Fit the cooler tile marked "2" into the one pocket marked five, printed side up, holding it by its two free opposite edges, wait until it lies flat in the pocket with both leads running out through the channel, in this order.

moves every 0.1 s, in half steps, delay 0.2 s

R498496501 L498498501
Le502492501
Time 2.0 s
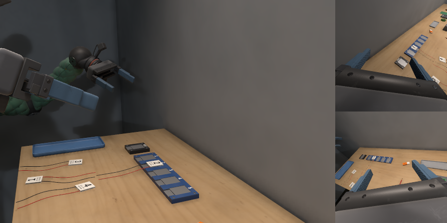C513 R461521368560543567574502433110e384608294 L456541548579544458447517417110e326574642

Le496472505
Le488460511
Le488460511
Le491460508
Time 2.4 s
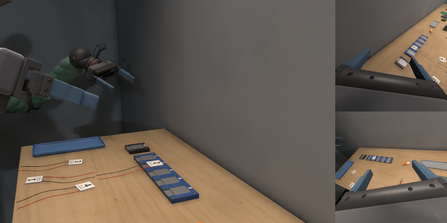C513 R461521369560543567574502433110e384608294 L456541548579544458447517417110e324571643

Le491464508
Le494462505
Le494466505
Le494466505
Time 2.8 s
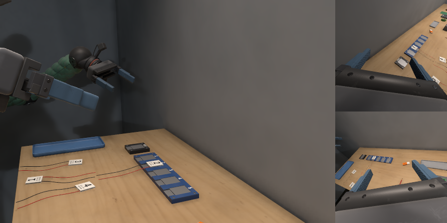C513 R461521368560543567574502433110e384608294 L456541548579544458447517417110e321561645

Le495464503
Le498466501
Le498466501
Re502500499 Le498472501
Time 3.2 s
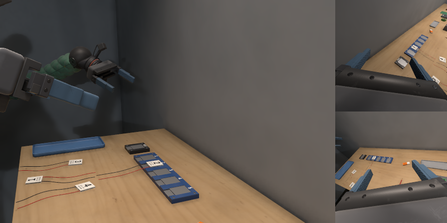C513 R461521368560543567574502433110e384607294 L456541548579544458447517417110e318551647

Re503498497 Le498470501
Re504498499 Le498470501
Re504496501 Le498470499
Le501468498
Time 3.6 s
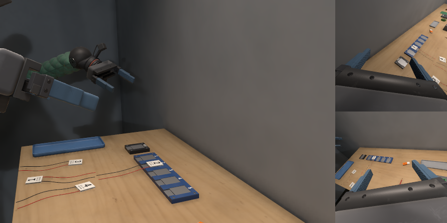C513 R461521369560544567574502433110e384608294 L456541548579544458447517417110e316544648

hold
hold
hold
hold
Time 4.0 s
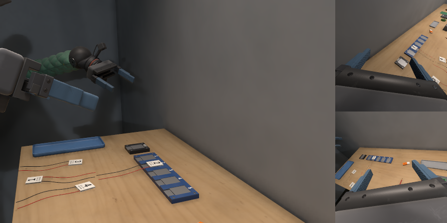C513 R461521368560543567574502433110e385608294 L456541548579544458447517417110e315540648

L506508481499492502500
L517522457496482505500
L528532433496474507500e593502479
L532536424495468509500e615506469
R496498499 L535536416495466509500e634508456
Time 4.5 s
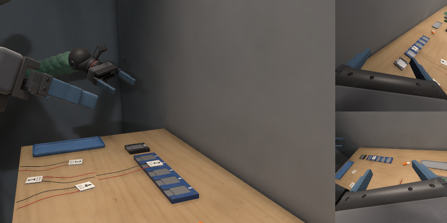C513 R461521369560544567574502433110e385608294 L458543544581545463452515414110e321540647

L533538416495466509460e639512445
L533534414495466509460e642508435
L535536416495466509460e641508424
R497496503 L534536418495466511460
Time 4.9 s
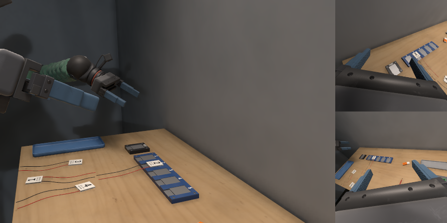C513 R462521368560544567574502433110e384608294 L466552526584550481474509404110e347541638

L533538416495464511480
L532540420495464509500e625514399
L531540423495466509500e613512397
L529540427495466511500e603514397
